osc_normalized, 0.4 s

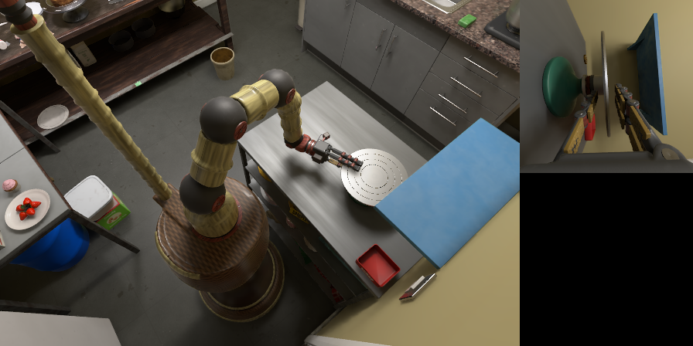R 547 -243 119, 14 -99 2, -2 1 100, 36. Base. Camera -89 -377 1146, 32 35 -88, 66 -75 -6

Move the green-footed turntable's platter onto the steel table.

[0.000, 0.000, 0.000, 0.000, 0.000, 0.000, 1.00, 0.000, 0.000, 0.000]
